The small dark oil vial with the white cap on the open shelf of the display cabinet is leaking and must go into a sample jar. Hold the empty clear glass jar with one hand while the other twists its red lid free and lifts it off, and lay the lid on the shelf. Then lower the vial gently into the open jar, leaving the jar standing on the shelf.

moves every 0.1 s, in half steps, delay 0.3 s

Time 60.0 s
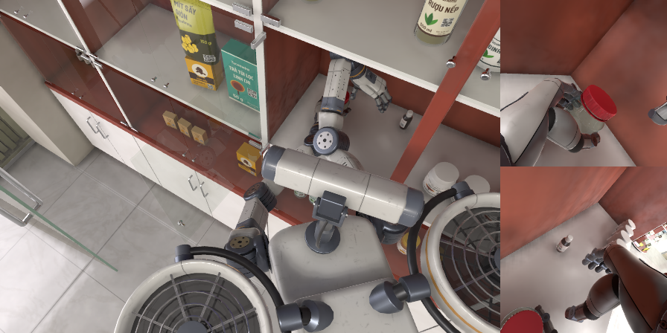C560 R580753453500600500594500466080t515499624i521594625m504594625r488595622l472596607e543733401 L565779470583524550551500414056t517489624i520419625m503418625r487417621l472421609e491770377

L529500489500530500500
L526498485500528500500
L525498481500528500500t498464491m501512497
L523498476500528500500
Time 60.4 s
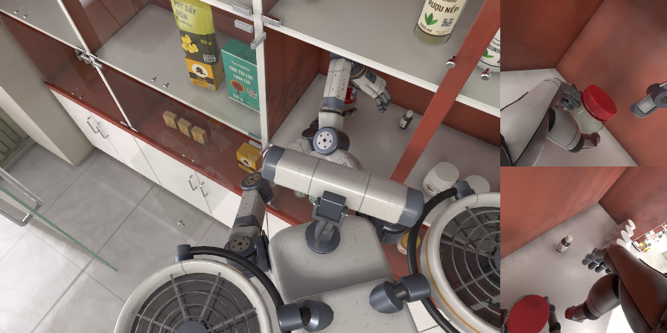C560 R580753453500600500594500466080t515499624i521594625m504594625r488595622l472596607e543733401 L571778469591524533534500406056t517489624i520419625m503418625r487417621l472421609e490762381

L518500470499528502500
L515500469499528502500
L511502466500528500500
L513504462500528500500
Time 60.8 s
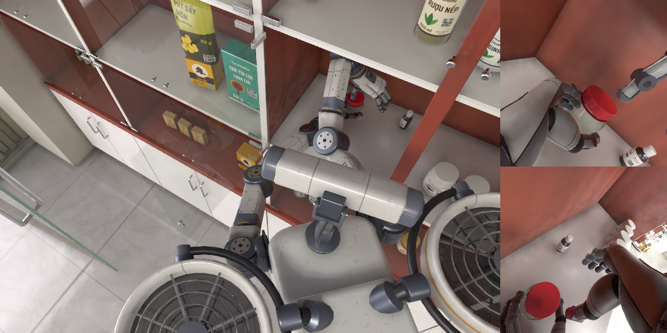C560 R580753453500600500594500466080t515499624i521594625m504594625r488595622l472596607e543733401 L577778464596523513513500401056t516490624i520419625m503419625r487417621l472421609e491756384

L509508465500524500500t498463492i500520497l502504500
L508508471500518500500
L504508480500512500500
hold
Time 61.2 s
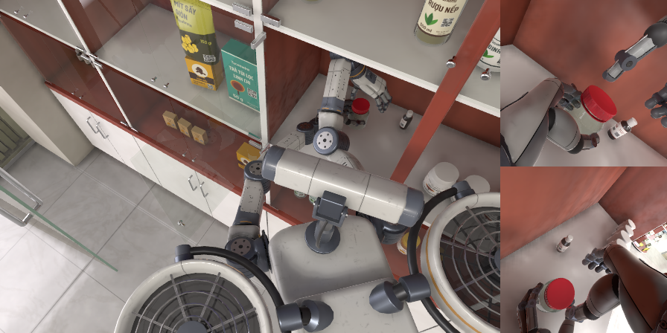C560 R580753453500600500594500466080t515499624i521594625m504594625r488595622l472596607e543733401 L580778456597524492492500400056t516490624i520419625m503419625r487417621l472421609e490752385

hold
hold
hold
L500502500
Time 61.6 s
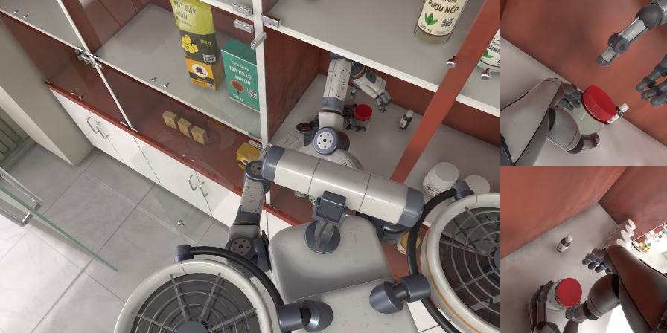C560 R580753453500600500594500466080t515499624i521594625m504594625r488595622l472596607e543733401 L581780451596524483482500402056t516490624i520420625m504419625r487417621l472421609e491753385

L500506500
L500508500
L500506500
L500506500
L500508500
L500500500
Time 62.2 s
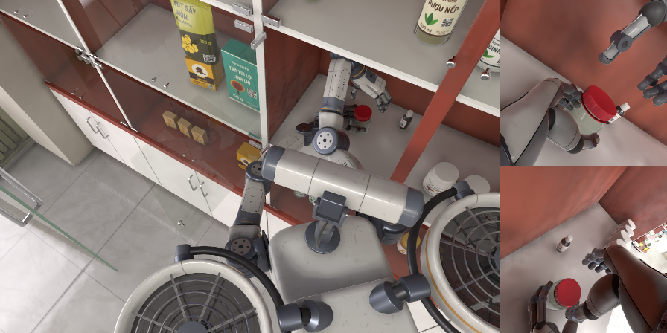C560 R580753453500600500594500466080t515499624i521594625m504594625r488595622l472596607e543733401 L581781452596524483483500402056t516490624i520420625m504419625r487417621l472421609e491753384

hold
hold
hold
hold
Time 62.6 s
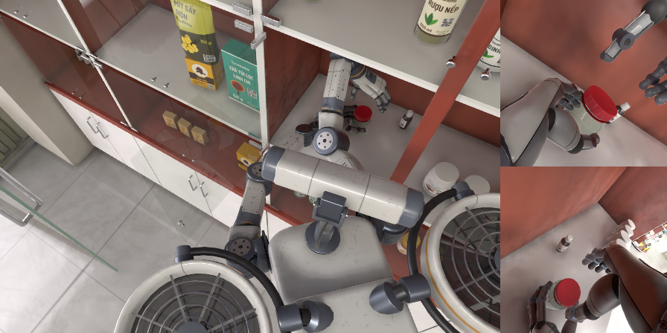C560 R580753453500600500594500466080t515499624i521594625m504594625r488595622l472596607e543733401 L581781451596524483483500402056t516490624i521420625m504419625r488417621l472420609e492754384

Lt497463492
R500502500t500504500i500496500m500496500r500496500l500497501
R497514501500506500500t500509501i500495501m500498500
R496528501500510500500t500503500i500497500m500497500
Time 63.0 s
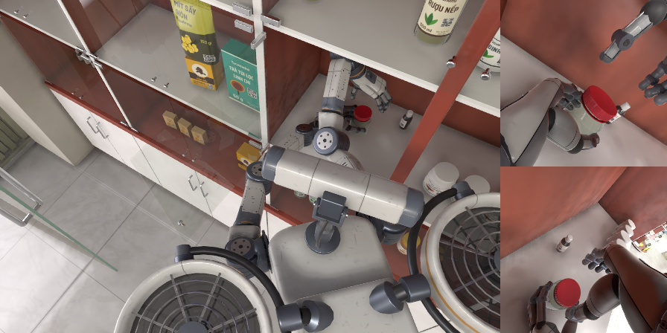C560 R580753453500600500594500466080t515499624i521594625m504594625r488595622l472596607e543733401 L581781451596524483483500402056t516490624i521420625m504419625r488417621l472421609e492753384

R496542501500514500500t500509500i500494500m500497500
R493548502500516500500t500498500i500501500m500499500e502514501
R496544501500514500500t500497500i500501500e501514498
R497536501500508500500
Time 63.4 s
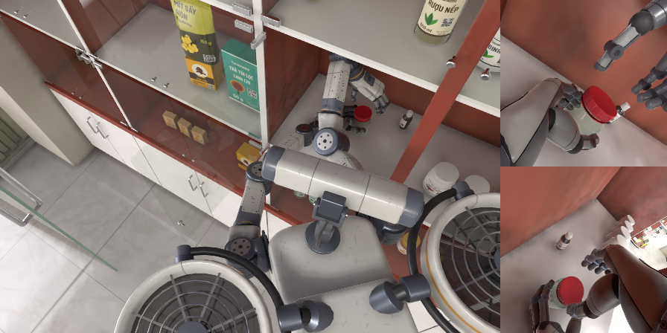C560 R580757453500600500592500461070t515505625i521590626m504591625r488591622l472593608e544735401 L581781451596524483483500402056t515490624i521420625m504419625r488417621l472420609e492753384

R497528501
R500520500500502500500
R500510500
Lt499463492i500519497l500505501
